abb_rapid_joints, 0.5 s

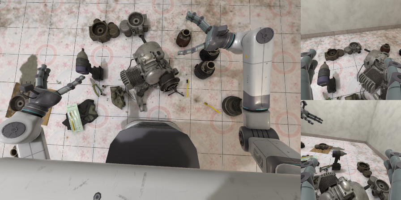R joints 35 26 -5 108 106 -69 7, 654 -119 619, 19 98 -7, 96 -16 23, 126, tips 0 -75 146, 12 74 147, -12 74 147. L joints -28 -1 39 139 -91 39 -160, 459 378 634, 91 -15 -38, -19 -98 -8, 126, tips 0 75 145, 12 -74 147, -12 -74 147. Torso joints 7. Camera 329 4 1056, 9 3 -100, 4 -100 -3
T_ROB_R: MoveAbsJ [34.6,26.4,-4.9,108.5,106.3,-68.9,7.5], vmax, fine, tool0;
T_ROB_R: g_MoveTo 126.1;
T_ROB_R: Set_thumb [0.0,-74.9,145.6];
T_ROB_R: Set_index [11.5,73.6,146.7];
T_ROB_R: Set_middle [-11.5,73.6,146.7];
T_ROB_L: MoveAbsJ [-28.2,-1.4,39.1,139.4,-91.1,39.1,-159.6], vmax, fine, tool0;
T_ROB_L: g_MoveTo 126.1;
T_ROB_L: Set_thumb [0.0,75.1,145.4];
T_ROB_L: Set_index [11.5,-74.1,146.5];
T_ROB_L: Set_middle [-11.5,-74.1,146.5];
Set_torso [6.9];

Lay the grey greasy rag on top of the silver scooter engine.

T_ROB_R: MoveAbsJ [34.6,26.4,-5.0,108.2,106.3,-69.0,7.2], vmax, fine, tool0;
T_ROB_L: MoveAbsJ [-30.1,-5.6,27.5,130.2,-98.8,31.0,-164.0], vmax, fine, tool0;
Set_torso [8.0];
